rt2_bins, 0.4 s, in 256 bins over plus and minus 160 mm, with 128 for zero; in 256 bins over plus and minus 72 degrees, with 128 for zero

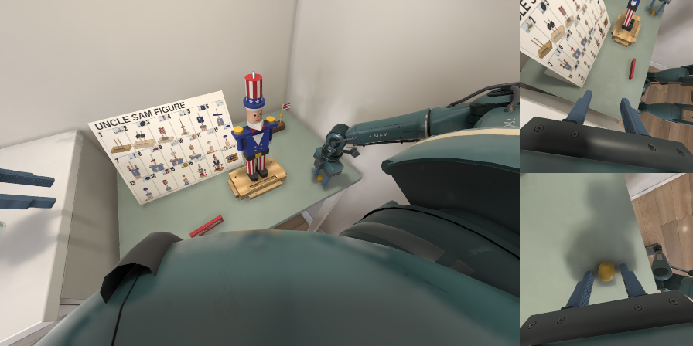R 347 -452 18, 0 -1 -100, -98 20 0, 48. L 461 250 283, 10 -56 -82, -99 -16 -1, 51. Base. Head -29 52. Camera 96 -36 575, 54 -30 -78, -48 -88 0

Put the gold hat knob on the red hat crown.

0 128 127 126 128 128 128 143 128 128 128 128 128 128 137 128 128 128 128 128
